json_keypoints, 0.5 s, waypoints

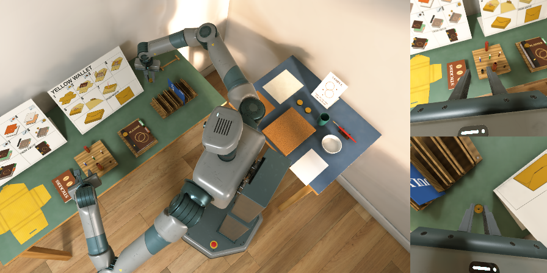R 703 -308 50, 0 0 -100, 88 47 1, 23. L 579 336 186, 58 -27 -77, -42 -91 0, 44. Base. Camera -71 398 1628, 19 -34 -92, -84 -54 3
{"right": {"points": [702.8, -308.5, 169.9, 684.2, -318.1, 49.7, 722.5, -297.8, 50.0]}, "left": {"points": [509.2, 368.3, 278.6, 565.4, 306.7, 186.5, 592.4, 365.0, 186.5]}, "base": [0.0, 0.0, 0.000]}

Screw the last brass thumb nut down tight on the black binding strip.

{"right": {"points": [619.1, -117.8, 228.9, 614.2, -126.2, 108.9, 623.1, -108.3, 109.0]}, "left": {"points": [509.3, 369.1, 278.3, 565.5, 307.4, 186.3, 592.6, 365.7, 186.2]}, "base": [0.0, 0.1, 0.000]}
